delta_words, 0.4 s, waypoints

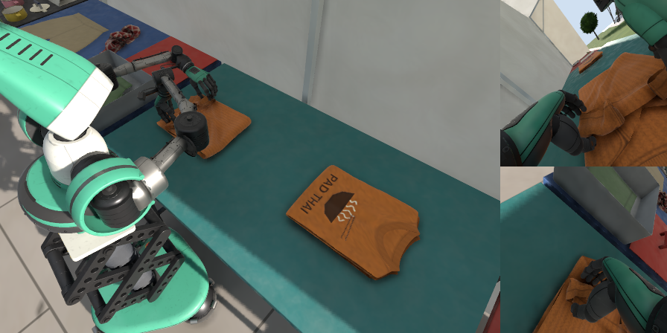R -372 852 960, 27 93 -24, -69 36 63, 52, tips 15 13 124, 21 80 125, 4 80 125, -13 81 121, -28 83 109. L -239 853 1111, 30 92 -26, -69 39 61, 52, tips 15 -13 124, 21 -80 125, 4 -81 126, -12 -81 121, -28 -83 109. Base. Camera 902, -4 77 63, 100 5 0

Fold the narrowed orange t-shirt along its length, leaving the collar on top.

R right 16 up 13 near 7 tipaway 16 tipleft 17 close 1t500499500i500501499m500500500r500500500l500500500 L right 5 up 14 near 14 tipaway 17 tipleft 20 open 1t500500500i500499501m500499499r500501500l500499500 B500500500
